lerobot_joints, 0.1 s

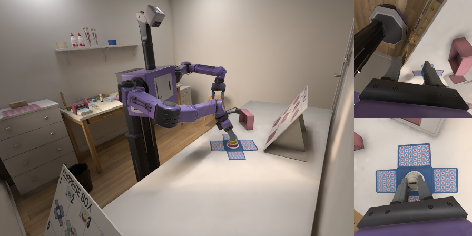R joints 79 26 83 100 -102 -74 -105, 528 7 60, 39 21 -90, 47 -88 0, 27. L joints 73 102 103 124 -39 -90 -45, 360 345 160, 0 -43 -90, 100 0 0, 56. Torso joints 752. Camera 672 -899 552, -44 82 -37, 90 44 -9
{"right_j1.pos": 79.2, "right_j2.pos": 26.2, "right_j3.pos": 82.7, "right_j4.pos": 100.0, "right_j5.pos": -102.2, "right_j6.pos": -74.5, "right_j7.pos": -104.7, "right_grip.pos": 29, "left_j1.pos": 72.5, "left_j2.pos": 101.9, "left_j3.pos": 102.5, "left_j4.pos": 124.5, "left_j5.pos": -39.2, "left_j6.pos": -89.7, "left_j7.pos": -44.8, "left_grip.pos": 60, "t1.pos": 751.5}

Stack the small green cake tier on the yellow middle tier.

{"right_j1.pos": 79.2, "right_j2.pos": 26.3, "right_j3.pos": 82.7, "right_j4.pos": 100.2, "right_j5.pos": -102.2, "right_j6.pos": -74.5, "right_j7.pos": -104.6, "right_grip.pos": 23, "left_j1.pos": 72.5, "left_j2.pos": 101.0, "left_j3.pos": 102.5, "left_j4.pos": 124.3, "left_j5.pos": -39.7, "left_j6.pos": -89.3, "left_j7.pos": -44.1, "left_grip.pos": 60, "t1.pos": 751.5}
